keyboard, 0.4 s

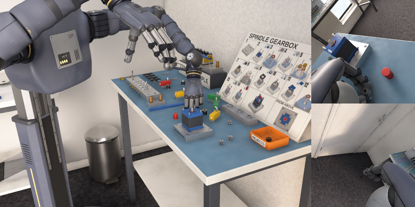R -25 192 729, 0 100 0, 87 0 -49, 96, tips 15 -12 123, 21 106 124, 4 106 125, -13 107 122, -28 104 102. L 112 549 1223, 0 100 0, 15 0 99, 7, tips 16 -35 124, 24 -56 126, 7 -57 125, -9 -40 61, -21 -40 55. Base. Camera 575, -2 38 92, 100 5 0

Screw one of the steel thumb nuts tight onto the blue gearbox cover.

L> r32 q21 x7 ring 0 0 -3 little -1 -1 -2
